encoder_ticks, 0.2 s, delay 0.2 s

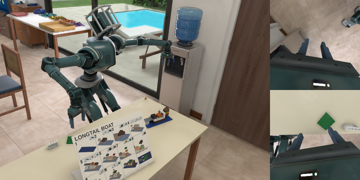R joints 67 111 -85 96 97 -73 -8, 236 -621 105, 0 1 -100, -13 -99 -1, 86. L joints 72 74 -66 79 84 -96 -55, 450 520 156, -1 0 -100, -86 -51 0, 41. Torso joints 325. Base. Camera 989 -1588 967, -33 82 -46, 92 40 6
2808,3316,1085,3143,3154,1220,1955,86,2870,2887,1295,2949,3001,954,1418,41,325,0,0,2048

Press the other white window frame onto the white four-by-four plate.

2830,3289,1013,2900,3214,1233,1845,86,2870,2887,1295,2949,3001,955,1418,41,325,0,0,2048
